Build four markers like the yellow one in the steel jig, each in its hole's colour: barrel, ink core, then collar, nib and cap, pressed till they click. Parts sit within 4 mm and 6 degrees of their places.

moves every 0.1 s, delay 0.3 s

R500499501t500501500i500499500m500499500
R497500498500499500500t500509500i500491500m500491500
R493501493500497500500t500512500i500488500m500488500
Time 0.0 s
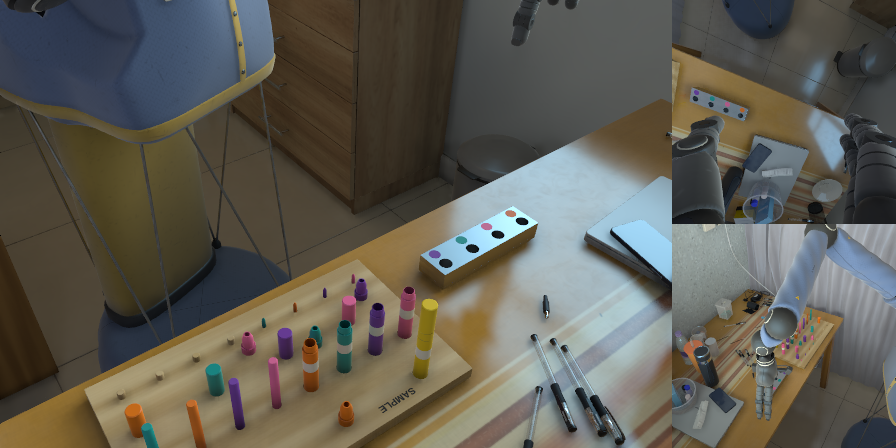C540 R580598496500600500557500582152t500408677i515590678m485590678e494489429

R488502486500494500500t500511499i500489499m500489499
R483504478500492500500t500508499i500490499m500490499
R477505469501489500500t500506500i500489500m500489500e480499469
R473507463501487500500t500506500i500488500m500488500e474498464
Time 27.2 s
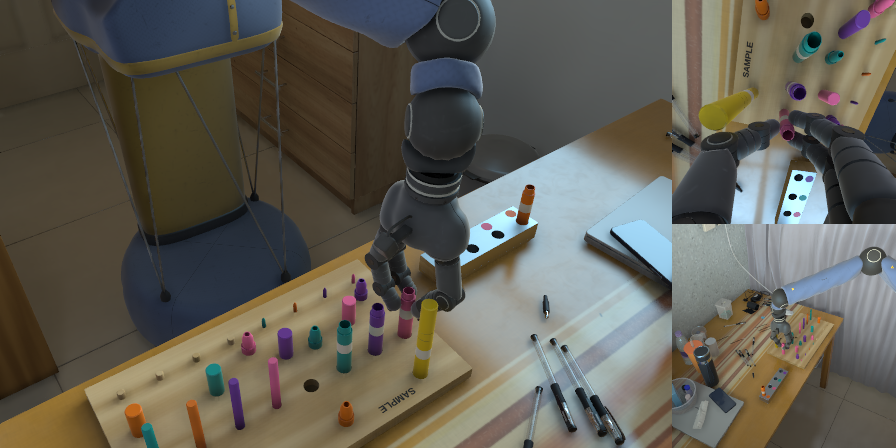C540 R525651395496600503430495571008t500484677i515515679m485514678e431528434

R502482503t500518492i500483493m500488495
R504475506
R512474517500501499500
R519477528500502498500t500516493i500484494m500489496
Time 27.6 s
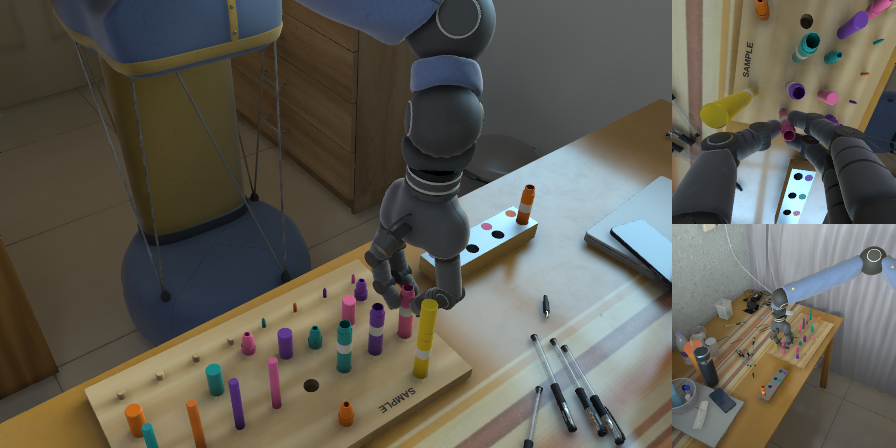C540 R525650395496600503430495571004t500486675i515514678m485511677e431528435

R526481535500503497500e508493507
R529486539500504496500t500515493i500485494m500490496e508496506
R530491542500505495500t500514494m500491497
R529493542500505494500i500486494m500492497
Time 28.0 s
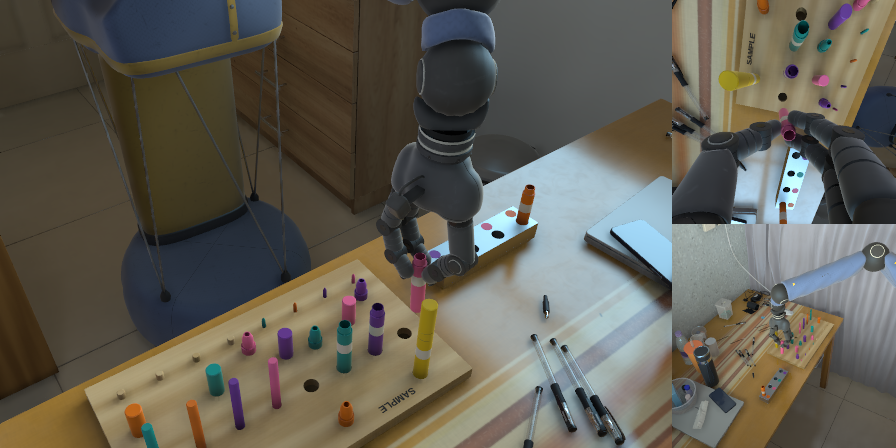C540 R530640401497600503431496572004t500486676i515514678m485511677e431522437

R530494542500505494500t500513495
R530496542500505494500t500512495i500487495m500492497
R530500542500505495500i500488495m500493497
R529503540500504496500t500512495e517508506
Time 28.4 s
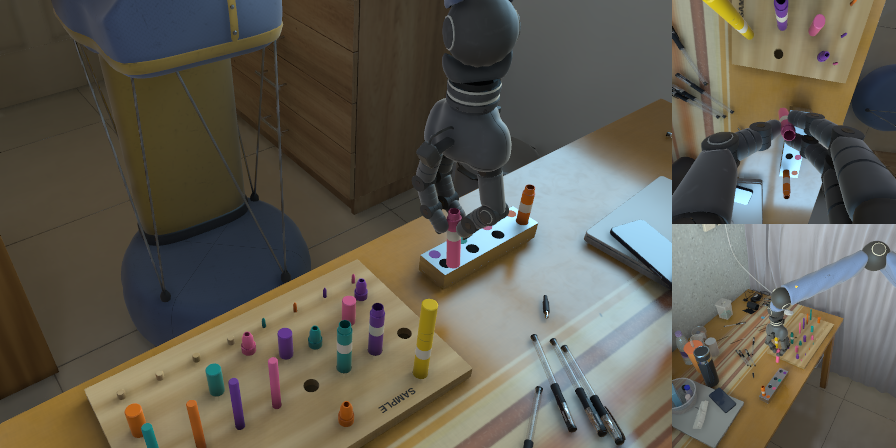C540 R543636418505600502436501577004t500486676i515514678m485512677e433520438

R525507534500503497500t500511495m500494497
R519512527500502497500i500489495
R511514517m500494498
R505513508
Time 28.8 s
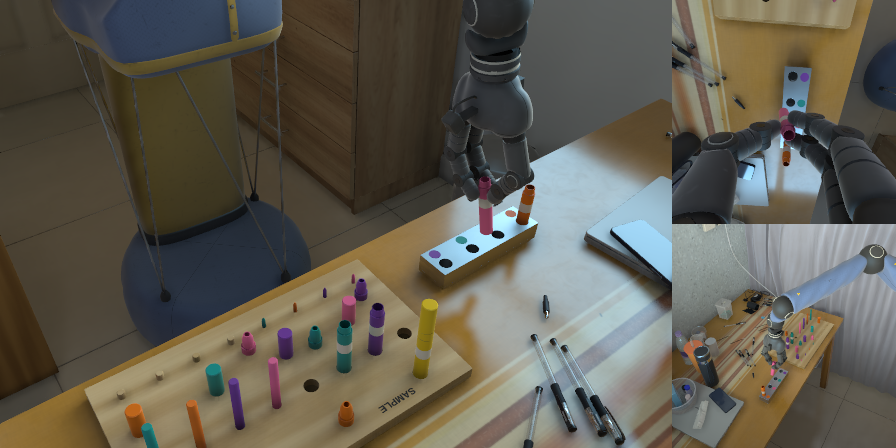C540 R556636435512599501442506581005t500486676i515514678m485512677e438523440

R502508502t500513494i500487494m500492497
R500504501
R500501501
Rt500513494i500486495
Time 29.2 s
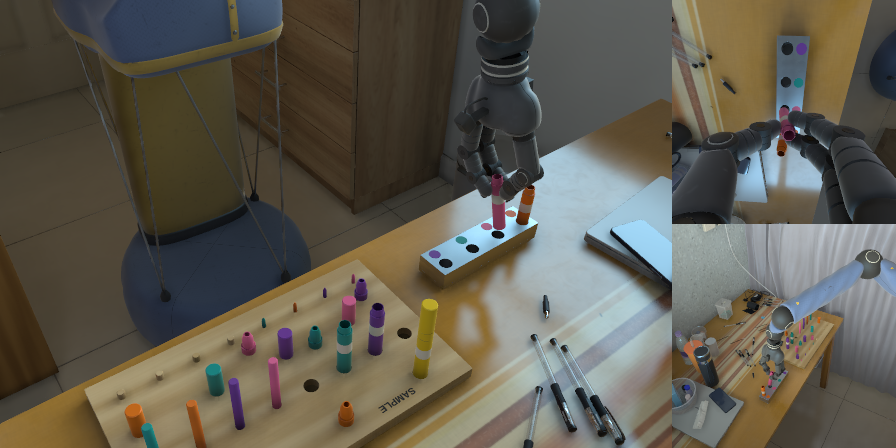C540 R561642443514599501443507582005t500486676i515514678m485512677e442527441

Rt500514494
hold
hold
hold
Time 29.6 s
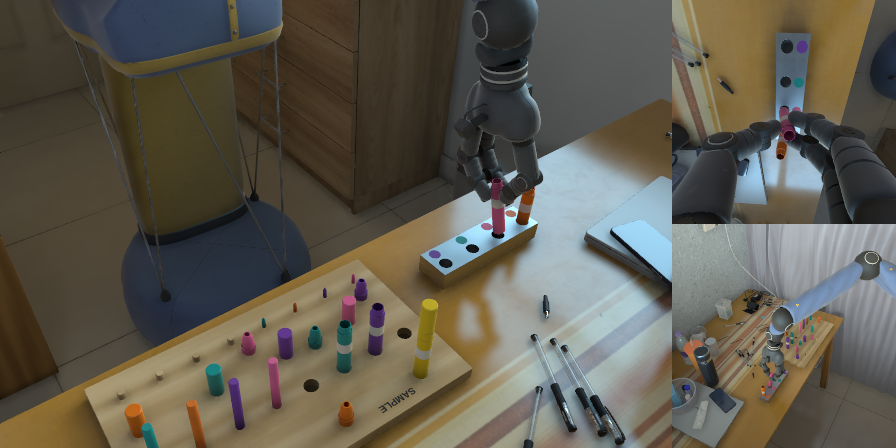C540 R561643443514599501443507582005t500486676i515514678m485512677e442528441

hold
Rt500512495
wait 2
R501503501501500502500
R502507501502500503500
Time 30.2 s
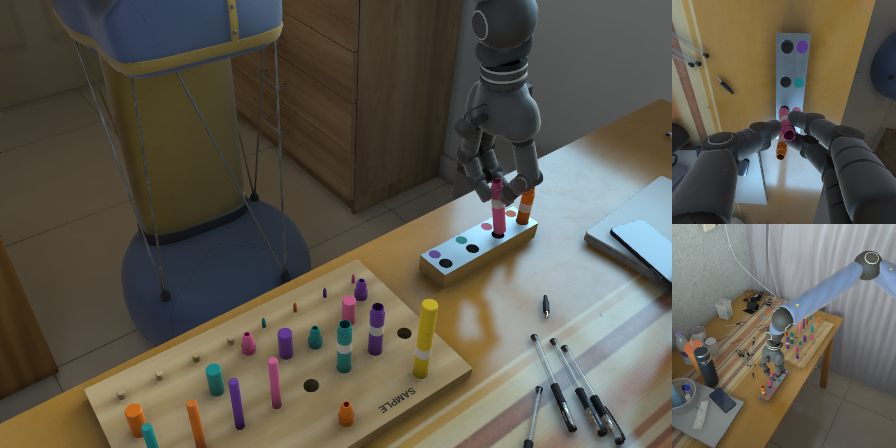C540 R561643443514599501443507582005t500486676i515514678m485512677e442528441

R503507502501499504500t500512495i500487495m500493498
R502502501500500504500
R501500502500500501500
R500500501499500497500t500511495m500494497
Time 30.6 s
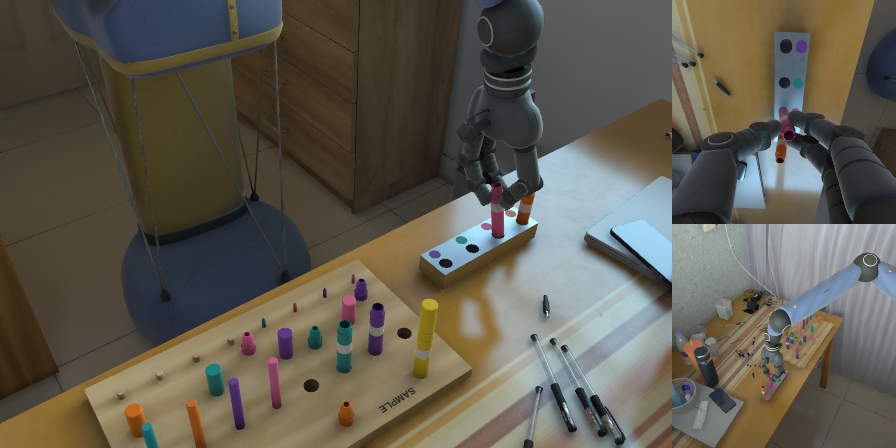C540 R562646443511599503443504582005t500486676i515514678m485512677e444529441

R498502501499500495500i500488495
R497503501499500496500t500510496
R503504501501500503500t500511496
R508503501502500510500t500512495i500487495
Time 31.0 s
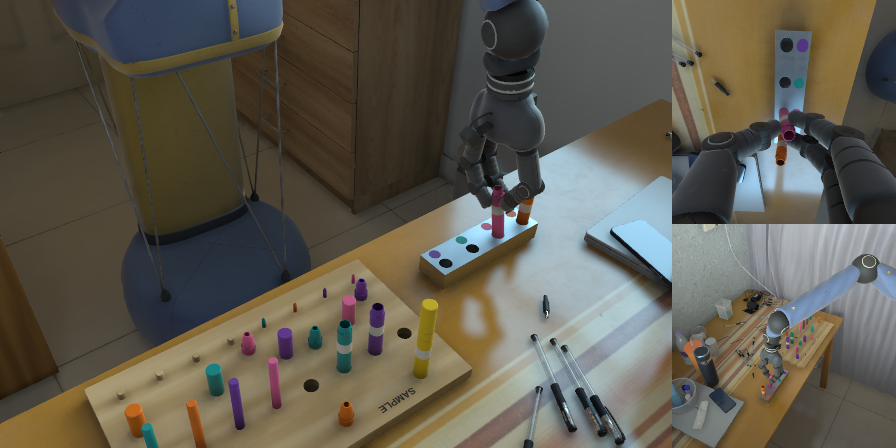C540 R562647443512599503443505582005t500486676i515514678m485512678e446530442

R508501502501500509500
R503499502
hold
hold
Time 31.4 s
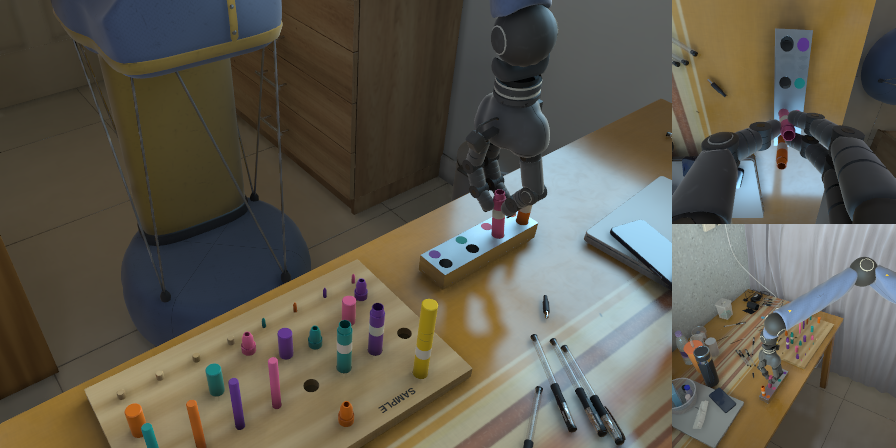C540 R563649443505600504443499582005t500486676i515514678m485512677e450531444

R503502500501500505500
R507506500501500509500
R507508502500500508500
R503506502500500504500t500509496i500490496m500496498
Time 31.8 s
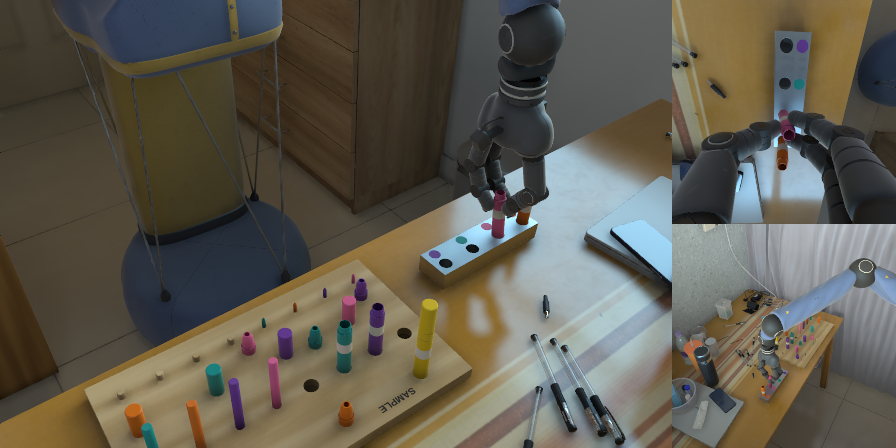C540 R563648442503600504443498582005t500486676i515514678m485512677e453531447

R500503500t500503499i500497499m500499500
R499501500t500499500i500501500m500501500
Rt500498500i500502500m500502500
Rt500497500i500503500m500503500
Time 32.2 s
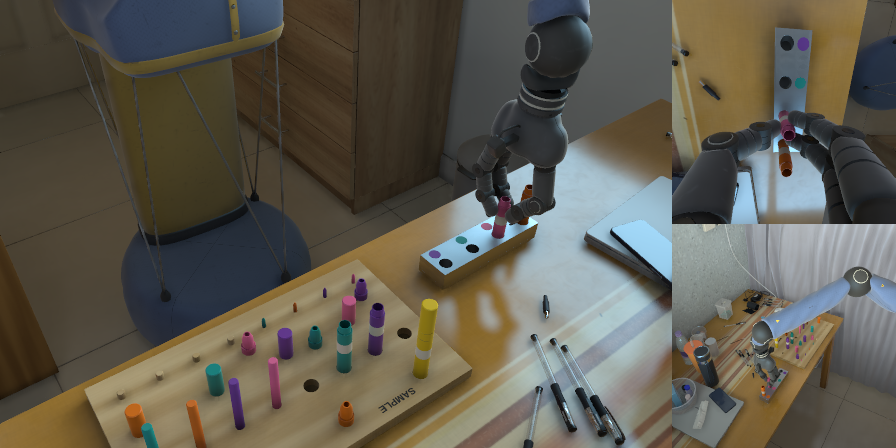C540 R565652443494600506443492582005t500486676i515514678m485512677e463534454

Rt500496500i500504500m500504500
Rt500493500i500507499m500509500
Ri500505499
Ri500503500m500505501
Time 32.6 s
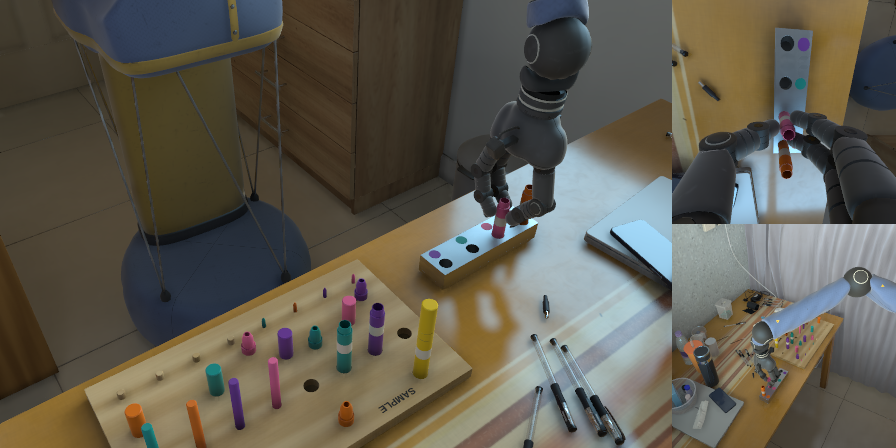C540 R565652443494600506443492582011t500483676i515517678m485515677e464534454

R500498501
R500495501
R500490501
R500480502
